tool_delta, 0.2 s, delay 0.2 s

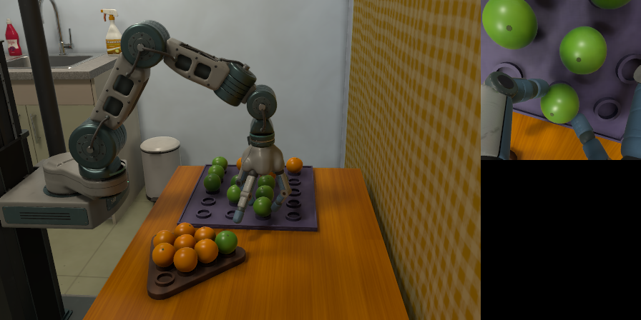R 41 532 1031, 0 100 0, 86 0 -52, 46, tips 0 -33 157, 124 0 138, 0 32 158, -124 0 138. Base. Camera 580, -1 37 93, 100 3 0

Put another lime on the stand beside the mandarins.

R499500496500500500483t500506498i493500506m500491497r507500506 B500500500
